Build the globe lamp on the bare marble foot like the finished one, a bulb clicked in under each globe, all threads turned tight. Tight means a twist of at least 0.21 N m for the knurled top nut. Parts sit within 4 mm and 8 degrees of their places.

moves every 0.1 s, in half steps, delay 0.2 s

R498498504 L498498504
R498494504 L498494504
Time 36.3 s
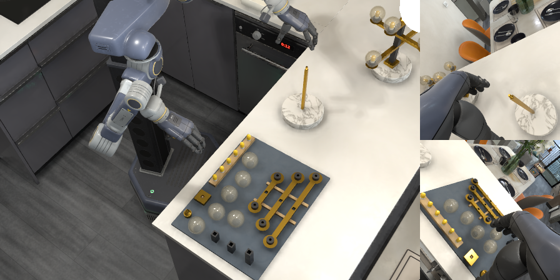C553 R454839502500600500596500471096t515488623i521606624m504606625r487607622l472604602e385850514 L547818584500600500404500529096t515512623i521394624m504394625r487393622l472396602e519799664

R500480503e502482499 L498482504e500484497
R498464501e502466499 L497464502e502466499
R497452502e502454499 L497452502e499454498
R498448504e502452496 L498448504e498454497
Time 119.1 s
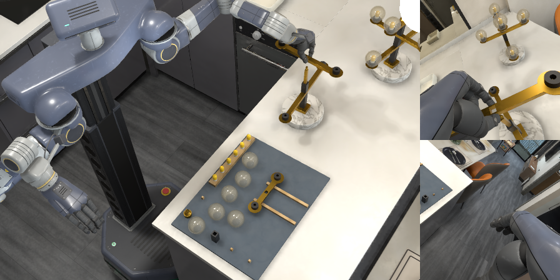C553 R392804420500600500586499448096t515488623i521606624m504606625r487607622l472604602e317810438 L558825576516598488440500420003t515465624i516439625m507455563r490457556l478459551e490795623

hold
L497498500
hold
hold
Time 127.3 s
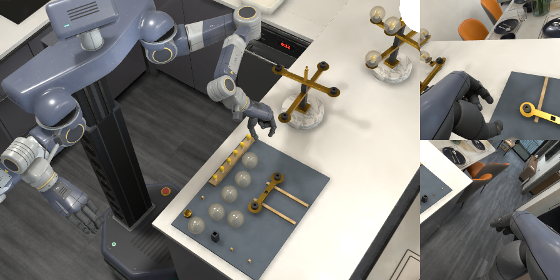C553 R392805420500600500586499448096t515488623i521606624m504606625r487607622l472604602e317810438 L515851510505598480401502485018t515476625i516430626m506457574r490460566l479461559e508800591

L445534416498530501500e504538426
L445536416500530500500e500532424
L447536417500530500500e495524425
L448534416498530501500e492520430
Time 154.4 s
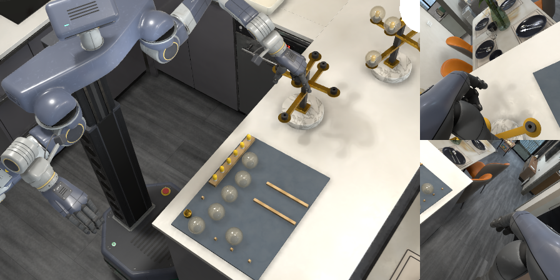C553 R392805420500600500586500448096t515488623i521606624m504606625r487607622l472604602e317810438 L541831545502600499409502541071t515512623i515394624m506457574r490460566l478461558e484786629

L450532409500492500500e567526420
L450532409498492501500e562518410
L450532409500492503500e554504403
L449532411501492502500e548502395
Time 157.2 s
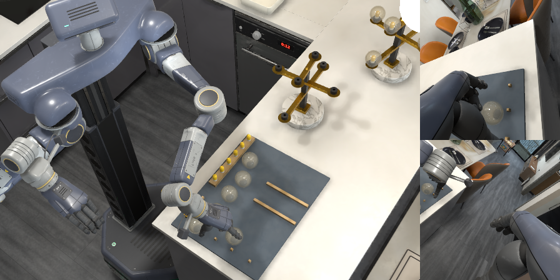C553 R392805420500600500586499448096t515488623i521606624m504606625r487607622l472604602e317810438 L480872434500600500401500510072t515512623i515394624m506457574r490460566l479461559e476807511

Li507498500m500452545
Lm501442529
Lm502461509
Lm501481500
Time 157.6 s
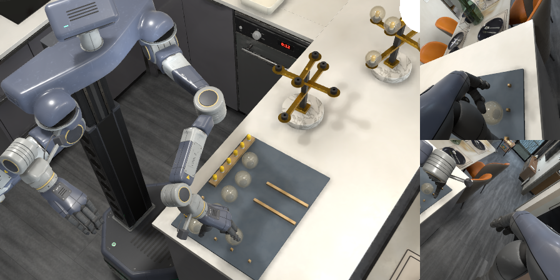C553 R392805420501600500586499448096t515488623i521606624m504606625r487607622l472604602e317810438 L480872433500600500401500510080t515512623i521397625m504437616r490460566l479461559e476807511

hold
hold
hold
Lt500489502i500506501m500506500
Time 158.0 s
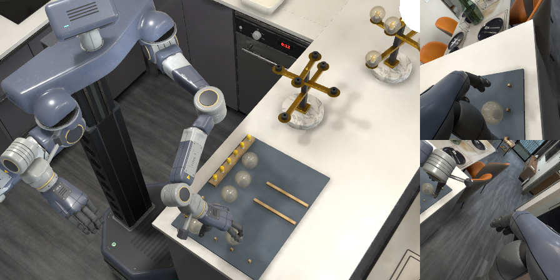C553 R392805420500600500586499448096t515488623i521606624m504606625r487607622l472604602e317810438 L480872433500600500401500510096t515512623i524395624m506394625r490460566l479461559e476807511

L500498503t500483502i500512501m500512500
Lt500485501i500513500m500512500
Lt500490500i500511500m500512500
Lt500490500i500511500m500512500
Lt500487500i500512500m500512500
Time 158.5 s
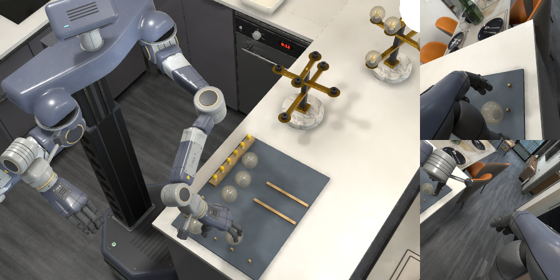C553 R392805420500600500586499448096t515488623i521606624m504606625r487607622l472604602e317810438 L480872433500600500401500510076t515497625i524407626m506405625r490460566l479461559e476807511

Lt500489500i500511500m500512500
Lt500501500i500501500m500501500
Lt500495499i500503500m500504499r500500499l500500499
Lt500497500i500505500m500505500r500500499l500501500
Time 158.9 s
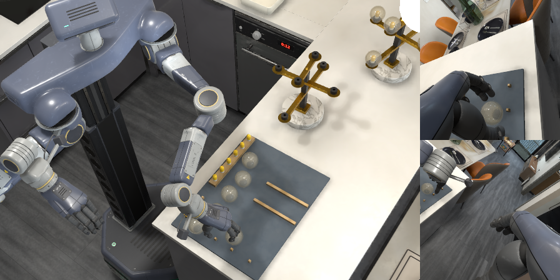C553 R392805420500600500586499448096t515488623i521606624m504606625r487607622l472604602e317810438 L480872433500600500401500510047t515483625i524421626m506420625r490460566l479461559e476807511

Lt500496500i500505500m500505500r500499500
Lt500498500i500502500m500501500r500500501l500500501
Lt500499500i500501500m500501500
hold
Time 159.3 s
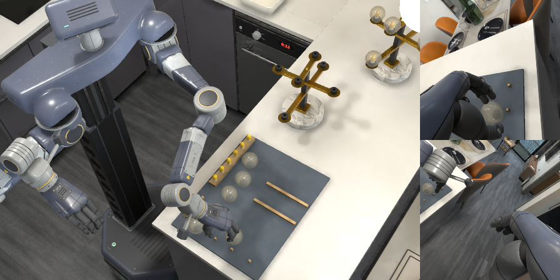C553 R392805420500600500586499448096t515488623i521606624m504606625r487607622l472604602e317810438 L480872433500600500401500510039t515480625i524426626m506425625r490460566l478461560e476807511

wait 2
B498500500
B490502500
B476504500
B462506500
B451508501
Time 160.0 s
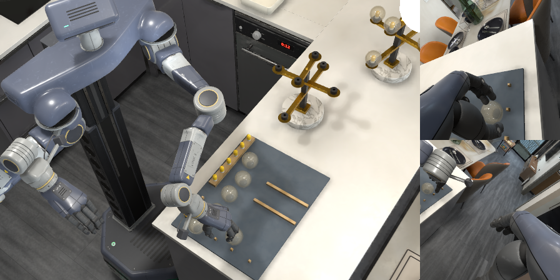C553 R392805420500600500586500448096t515488623i521606624m504606625r487607622l472604602e315810439 L479872434499600500401499510038t515480625i524427626m506426625r490460567l478461560e475807512

B444509501
B442510500
B445509500
B452508500
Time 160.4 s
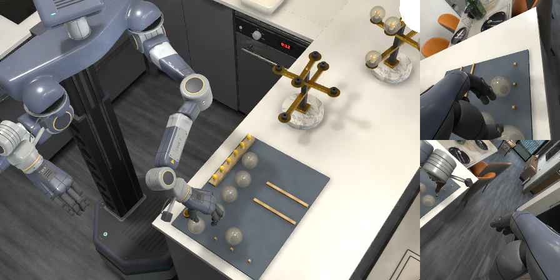C553 R378804437501600500586499448096t515488623i521606624m504606625r487607622l472604602e302810455 L465871450500600500401500510038t515480625i524427626m506426625r490460567l478461560e463807528

B463506501
B476504500
hold
hold
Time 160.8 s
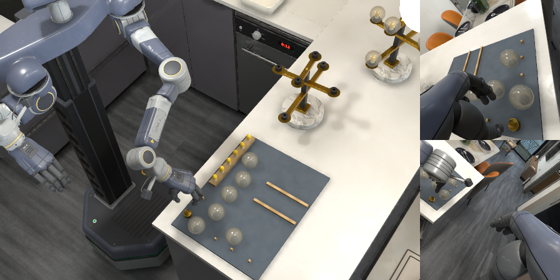C553 R363804453501600500586499449096t515488623i521606624m504606625r487607622l472604602e289810470 L451871467500600499400500510038t515480625i524427626m506426625r490460567l478461560e448807544

hold
L504502499
hold
hold
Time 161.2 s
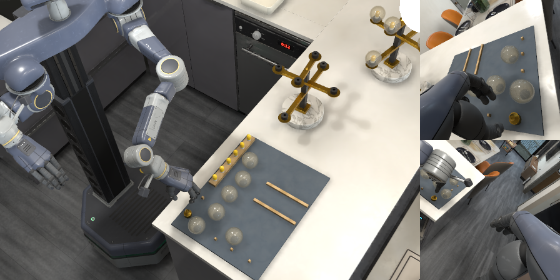C553 R363805454500600500586500448096t515488623i521606624m504606625r487607622l472604602e287810472 L450872467500600500401500510038t515480625i524427626m506426625r490460567l478461560e446807545

hold
hold
hold
hold
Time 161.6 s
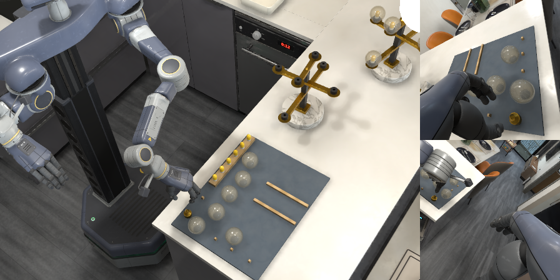C553 R362804455501600500586499448096t515488623i521606624m504606625r487607622l472604602e287810472 L450871468500600500401500510038t515480625i524427626m506426625r490460567l478461560e446807546

L500518503
L498536507
L498542507
L499536506
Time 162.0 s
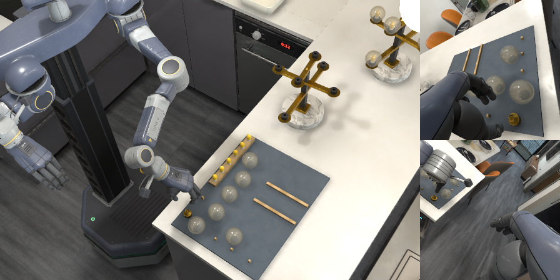C553 R363805454500600500586500448096t515488623i521606624m504606625r487607622l472604602e287810472 L450873468499600500401499510038t515480625i524427626m506426625r490460567l478461560e446808545

L500520503
hold
L500498503
hold
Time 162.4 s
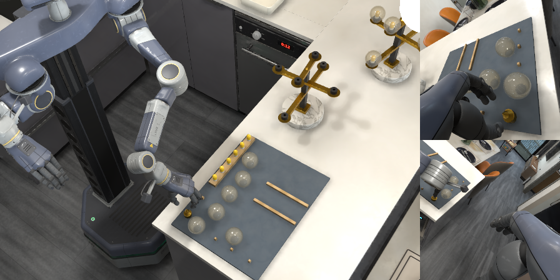C553 R362805454500600500586499448096t515488623i521606624m504606625r487607622l472604602e287810472 L450881468500600500401500510038t515480625i524427626m506426625r490460567l478461560e445813545

hold
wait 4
L501522504
L500546503
L498556504502500499500
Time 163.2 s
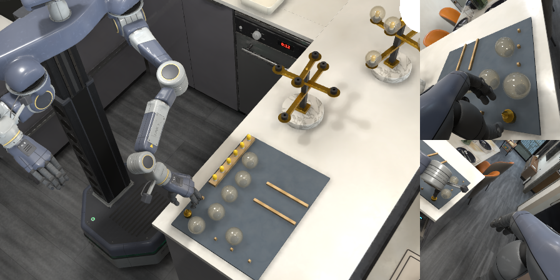C553 R362805454500600500586499448096t515488623i521606624m504606625r487607622l472604602e287810472 L450881468500600500401500510038t515480625i524427626m506426625r490460567l478461560e445812545

L500554503e475524491
L500544503
L500530503
L498514504
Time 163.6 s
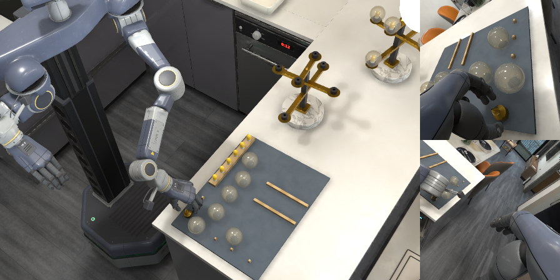C553 R363805454500600500586499448096t515488623i521606624m504606625r487607622l472604602e287810472 L450892468500600501401500510038t515480625i524427626m506426625r490460567l478461560e441818544

L501502504
hold
Lt500495500i500505500m500504500
Lm500505500
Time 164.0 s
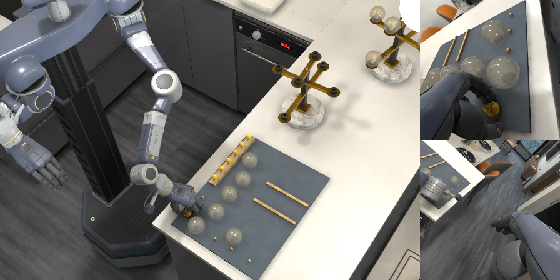C553 R362805454500600500586499448096t515488623i521606624m504606625r487607622l472604602e287810472 L450897468500600500401500510038t515480625i524427626m506426625r490460567l478461560e440820544

L500500503t500494500i500506500m500505500
Lt500495500i500506500m500505500
Lt500495500i500506500m500505500
L498498504t500495500i500506500m500505500
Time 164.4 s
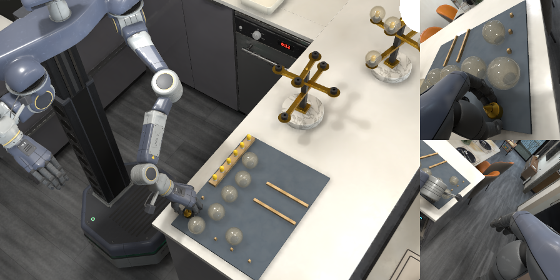C553 R362805454500600500586499448096t515488623i521606624m504606625r487607622l472604602e287810472 L450897468500600500400500510028t515475625i524432626m506431625r490460567l478461560e440820544

Lt500500499i500501500m500505500
Lt501495499i500503499m500502500r500500499
Lt501488497i499506498m500503498r500500497l501500498
Lt502481495i499509497m500506497
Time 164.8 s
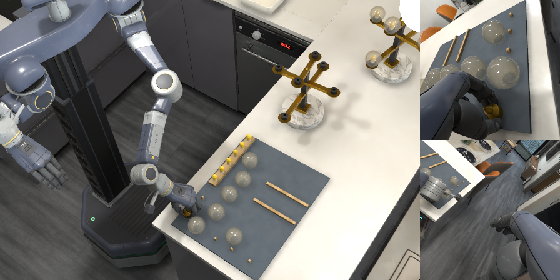C553 R362805454500600500586499448096t515488623i521606624m504606625r487607622l472604602e287810472 L450897468500600500401500510021t515473625i524436626m506436626r490460567l478461560e440820544

Lt502481494i498509497m500507497r500500497l501500497
Lt502481494i498510497m500508497r500500497
Lr500500497l501500497
Lt503483495i498511497r500500497
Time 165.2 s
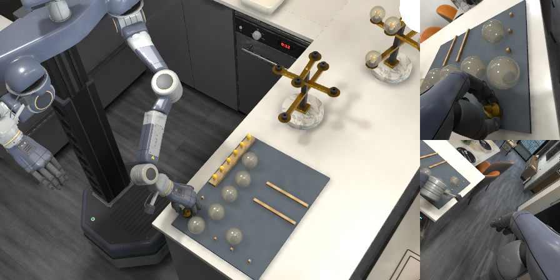C553 R362805454500600500586499448096t515488623i521606624m504606625r487607622l472604602e287810472 L450897468500600500401500510018t514470624i524437626m506437625r490460564l479461558e440820544

Lt503488497i499508498m500505498r500500497l500500498
Lr500499497l500500498
Ll500499498
L500492503r500499498l500499498
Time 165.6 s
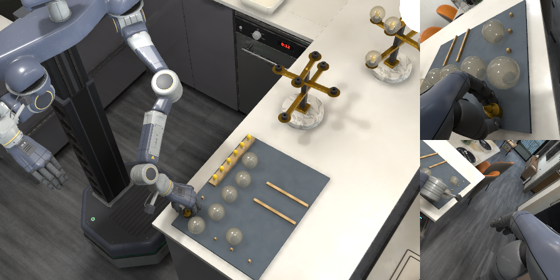C553 R362805454500600500586499448096t515488623i521606624m504606625r487607622l472604602e287810472 L450897468500600500401500510018t514470624i524437626m506437625r490460560l479461554e440820544

L500468503
L501438504
L509416511r499499499l500499499
L519408521t502485496i498509497m499506498e542450518
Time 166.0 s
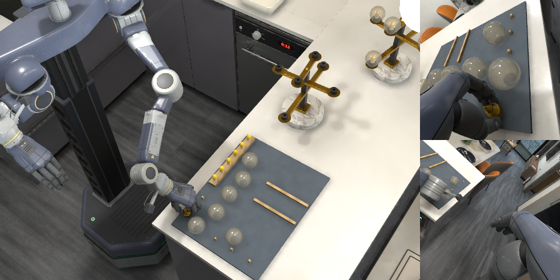C553 R363805454500600500586499448096t515488623i521606624m504606625r487607622l472604602e287810472 L450894468500600501400500510018t515470624i524437626m507437625r490459557l479460552e441819544

L536414533500498500500t503484495i498510496r500498499l500499499e550448529
L550424545t503482494i498511496m500507497e557456542
L560430552500496500500e559462550
L563430555500496500500e555460551
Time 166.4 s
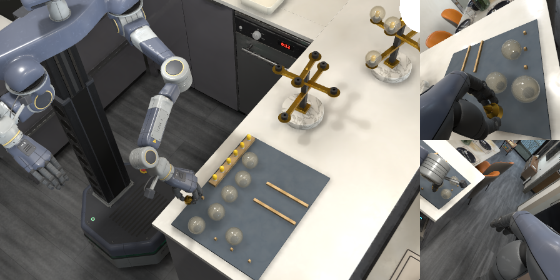C553 R362805454501600500586499448096t515488623i521606624m504606625r487607622l472604602e287809472 L454876472500600500400500509018t515470624i524437626m506437625r490458556l478459551e450809549

L562432558500496500500
L562430558500496500500
L563430555501496502500
L563432555501496502500e531462554
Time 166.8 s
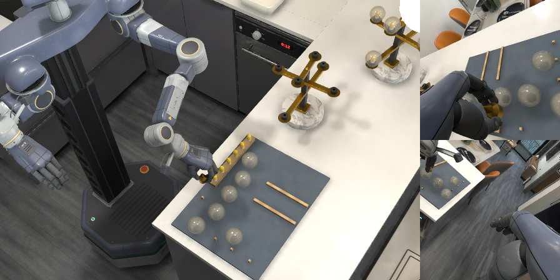C553 R363805454500600500586499448096t515488623i521606624m504606625r487607622l472604602e287810472 L468861483501600500400501507017t515470624i525437625m506437625r490457556l478458551e463801560

L564432557500496500500e528460556
L564432557500496500500e524462557
L561432556500496500500
L561432556
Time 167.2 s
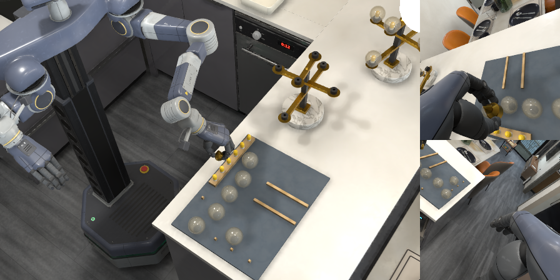C553 R362805454500600500586499448096t515488623i521606624m504606625r487607622l472604602e287810472 L482846494500600500400500504017t515470624i525437625m506437625r490457556l478458551e471793573

L563432555500496500500
L561434554e507468545
L552444548500496500500e504470538
L540454540
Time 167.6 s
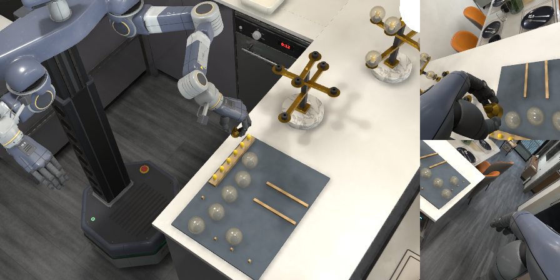C553 R363805454500600500586499448096t515488623i521606624m504606625r487607622l472604602e287810472 L496831506500600500400500501017t515470624i525437625m506437625r490457556l478458551e475786585

L523474523
hold
hold
hold
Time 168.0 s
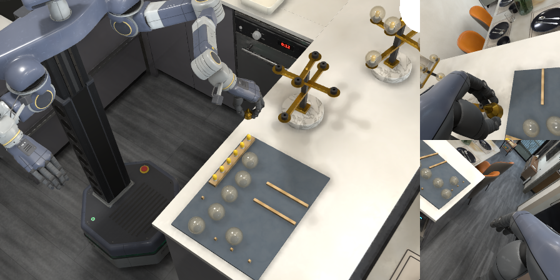C553 R363805454500600500586499448096t515488623i521606624m504606625r487607622l472604602e287810472 L505822513500600500400500500017t515470624i525437625m506437625r490457556l478458551e476781592

Lt504483495
hold
hold
L498500504
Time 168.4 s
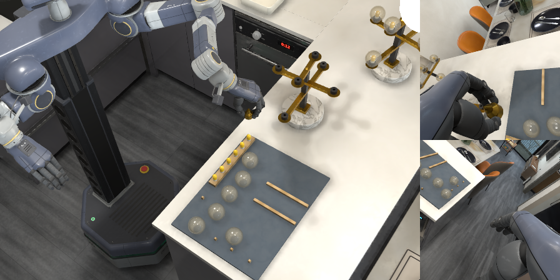C553 R363805454500600500586499448096t515488623i521606624m504606625r487607622l472604602e287810472 L505822513500600500400500500018t515470624i525437625m506437625r490457556l478458551e476781592

hold
hold
hold
B501503502
B504512506
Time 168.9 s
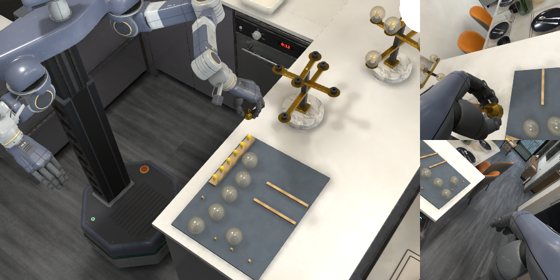C553 R363805454500600500586499448096t515488623i521606624m504606625r487607622l472604602e287810472 L505822513500600500400500500018t516470624i525437625m506437625r490457556l478458551e476781592

B509525513
B514537519
B518547525
B520554528
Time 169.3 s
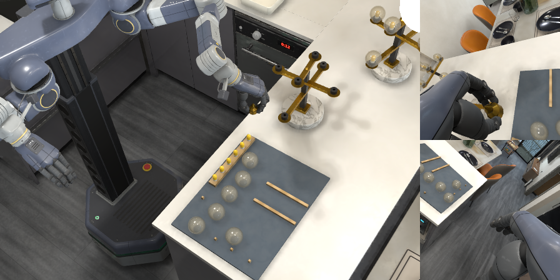C553 R371805457501600500587499451096t515488623i521606624m504606625r487607622l472604602e294810474 L511821520501600500400501497018t516470624i525437625m506437625r490457556l478458551e480781597

B520557530
B520557530
B519553528
B517547524
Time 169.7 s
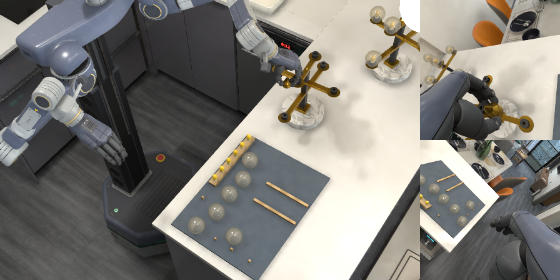C553 R406805474500600500591500459096t515488623i521606624m504606625r487607622l472604602e323809481 L541823549499600500401499488018t516470624i525437625m506437625r490457556l478458551e499781620

B514537520
B510526514
B505513508
hold
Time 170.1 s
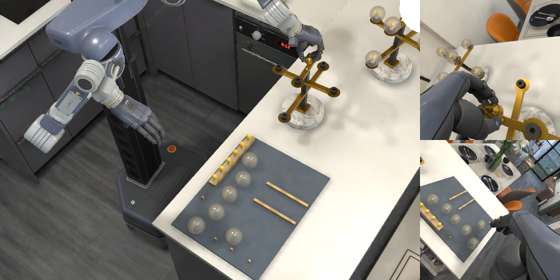C553 R432804490500600499594500465096t515488623i521606624m504606625r487607622l472604602e352810492 L561823574500600499402499481018t516470624i525437625m506437625r490457556l478458551e516781645

hold
hold
hold
L507502510500498500500
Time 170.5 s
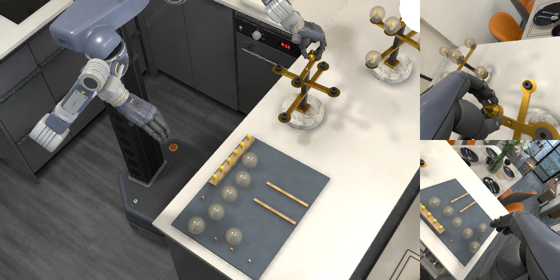C553 R431805489501600500594499465096t515488623i521606624m504606625r487607622l472604602e353810493 L559822573500600500402500481018t516470624i525437625m506437625r490457556l478458551e517781646

L507502510
hold
hold
hold
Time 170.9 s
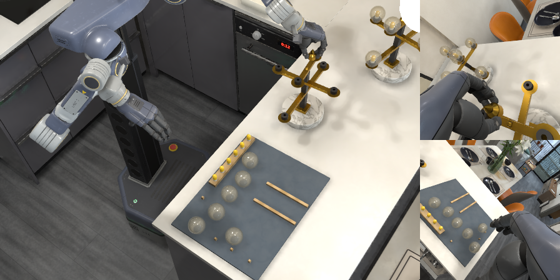C553 R432805489500600500594500466096t515488623i521606624m504606625r487607622l472604602e354810492 L561822574500600500402500480018t516470624i525437625m506437625r490457556l478458551e516781645

L494502502
L490522507
L487542513
L487548513497498500500
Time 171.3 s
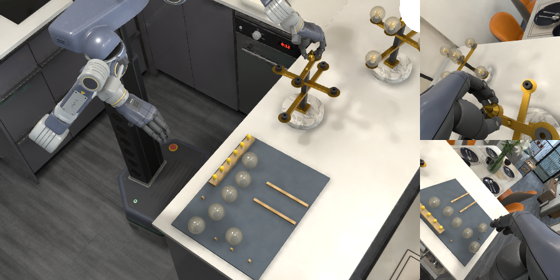C553 R431805489501600500594499466096t515488623i521606624m504606625r487607622l472604602e354810492 L559824574500600500402500480018t516470624i525437625m506437625r490457556l478458551e517782646

L490542510
L492524506
L495506504i497512497
hold
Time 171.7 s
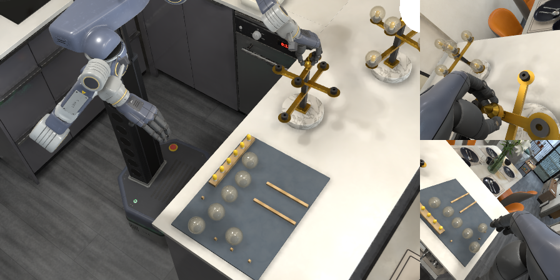C553 R432805489500600500594500466096t515488623i521606624m504606625r487607622l472604602e354810492 L558833576500600499402500479018t516470624i525437625m506437625r490457556l478458551e518786648

hold
Lt502488497i498510497m500503499
hold
L500498503
hold
L500498503
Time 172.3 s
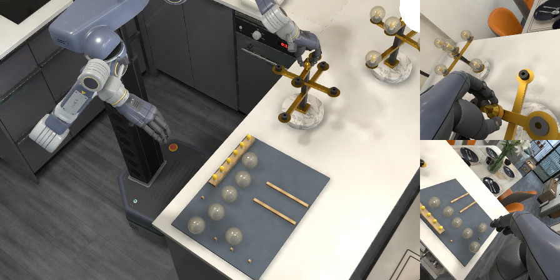C553 R432805489500600500594499466096t515488623i521606624m504606625r487607622l472604602e354810492 L557833576500600499402500479018t516470625i524437626m506437625r490457556l478458551e518787649

hold
L500498503
hold
L497500502
L497502502500502500500
L497506502
L498510504e500500500
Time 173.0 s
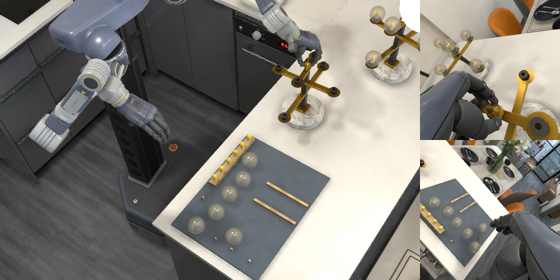C553 R432805489500600500594499466096t515488623i521606624m504606625r487607622l472604602e354810492 L558833576500600499402500480018t516470625i524437626m506437625r490457556l478458551e518787649

L498512504
L500510503t501486496
L500508503t501484495i498511496m500505498
L498504504t502483495i498512496
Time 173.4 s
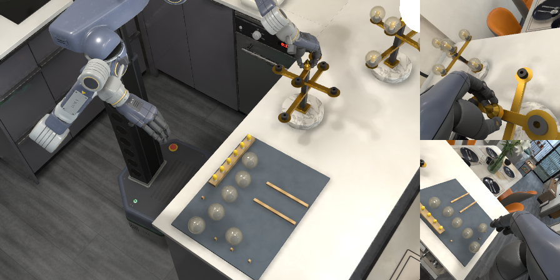C553 R432805489500600500594499466096t515488623i521606624m504606625r487607622l472604602e354810492 L558835576500600499402500480018t516470625i524437626m506437625r490457556l478458551e518787649

Lt503482495m500506498
hold
hold
L498500504501546502500t503481494i498512496
L500500503501590502500m499507497e494514580
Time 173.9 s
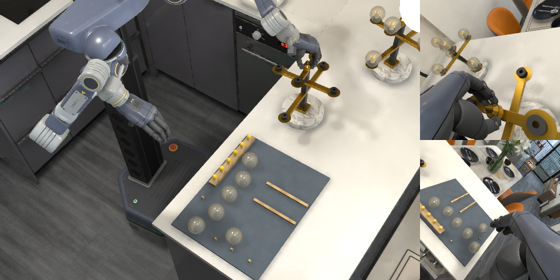C553 R432805489500600500594499466096t515488623i521606624m504606625r487607622l472604602e354810492 L558836576501600499402500480018t515470624i524437626m507437625r490457556l478458551e518788649

L498500504498606501500
L497500502498604501500i498513496e489530571
L498500501500598500500e491530550
R498500501 L497500500500592500500
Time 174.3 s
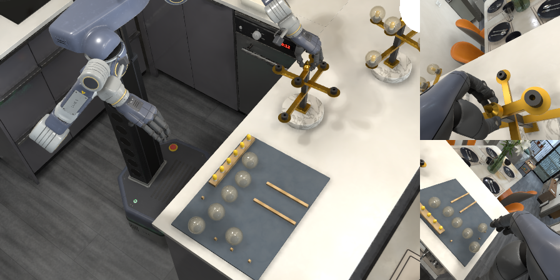C553 R432805489501600500594499466096t515488623i521606624m504606625r487607622l472604602e354810492 L558836576499600500409499541017t515469624i524436626m506437625r490457556l478458551e517791662

L496500501498590501500
L496500501498590501500e505544486
L496500501500592500500t502486496i498511496m500505498
L497500502500598500500t501495499i499504499m500502500
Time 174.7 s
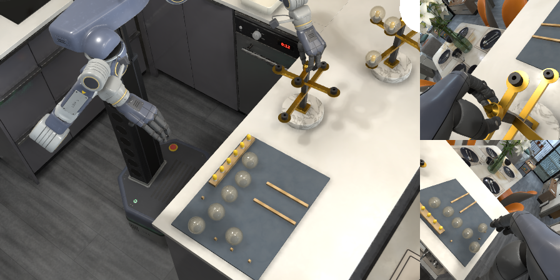C553 R432805489500600500594499466096t515488623i521606624m504606625r487607622l472604602e354810492 L558836576499600500455499590017t515469624i525437626m506438625r490457556l478458551e516800669

L495500504500594500500t500501500i500499500m500499500
L495500504499526498500t500502500i500498500m500498500e504500482
L496502505500446497500t501503500i500497500m500497500
L496500508502410499500t501503500i500495500m500495500e486484567
